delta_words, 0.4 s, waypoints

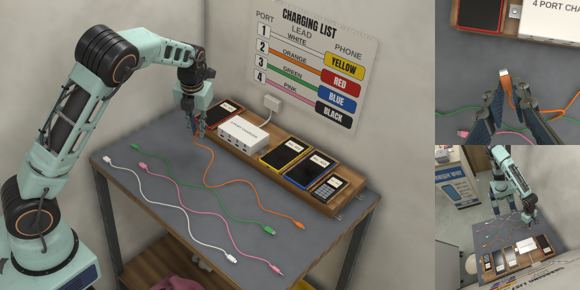R -46 882 1114, 6 98 17, 93 1 -36, 15. Base. Camera 1843, 1 65 76, 100 -2 0

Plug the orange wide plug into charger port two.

R right 35 down 25 near 31 cw 23 close 7
